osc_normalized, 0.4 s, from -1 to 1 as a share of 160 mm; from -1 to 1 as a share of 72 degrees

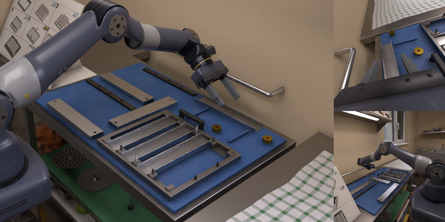R 723 -163 72, 4 -83 -56, -100 -5 0, 62. Base. Camera -200 -845 694, 60 61 -51, 73 -68 5

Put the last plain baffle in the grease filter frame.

[0.041, -0.006, -0.129, 0.022, 0.001, -0.008, -0.13, 0.000, 0.000, 0.000]
